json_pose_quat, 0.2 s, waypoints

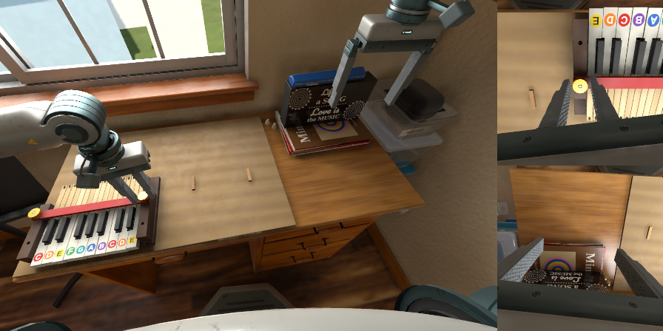R 527 -309 281, 0 0 -100, 0 100 0, 128. L 421 251 93, 0 0 -100, -25 97 0, 34. Base. Camera 129 -6 576, 61 -5 -79, -8 -100 0
{"right": {"position": [0.527, -0.309, 0.281], "rotation": [0.001, 0.000, -1.000, 0.000], "gripper": 0.128}, "left": {"position": [0.421, 0.251, 0.093], "rotation": [0.001, 0.125, -0.992, 0.002], "gripper": 0.034}, "base": [0.000, 0.000, 0.000]}

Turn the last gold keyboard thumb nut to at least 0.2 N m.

{"right": {"rotation": [0.001, 0.000, -1.000, -0.001]}, "left": {"position": [0.421, 0.251, 0.113], "rotation": [0.002, 0.120, -0.993, 0.002]}}
